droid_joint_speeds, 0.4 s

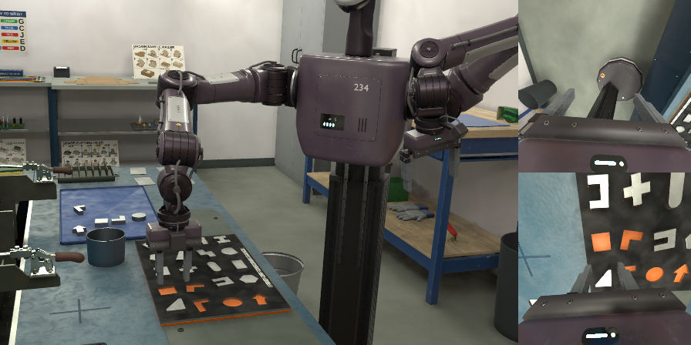R joints 89 35 -107 71 -73 5 84, 572 -249 62, 0 0 -100, -68 74 0, 47. L joints 164 47 -141 141 -73 49 -153, 267 235 281, -25 8 -96, 64 -73 -23, 110. Torso joints 687. Base. Camera 1620 348 621, -90 -35 -26, -37 93 4

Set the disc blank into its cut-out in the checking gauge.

[0.08, 0.83, -0.04, 0.94, 0.02, -0.23, -0.09, 0.55, 0.00, 0.00, 0.00, 0.00, 0.00, 0.00, 0.00, 0.00, 0.000, 0.000, 0.000, 0.000]
